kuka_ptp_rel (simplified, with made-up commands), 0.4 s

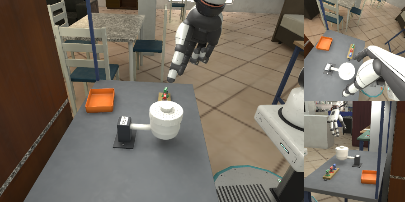R joints -14 4 97 -55 98 102, 579 29 300, 31 18 -93, -30 -92 -27, 130, tips 21 -10 177, 33 139 180, 9 143 178, -14 57 94, -31 56 84. Torso joints 493. Base. Camera 700 584 563, -8 -83 -55, -100 8 3

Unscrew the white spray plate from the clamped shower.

PTP_REL {A1 1.32, A2 14.21, A3 -11.51, A4 -7.06, A5 17.13, A6 -2.88}
GRIP(130.2)
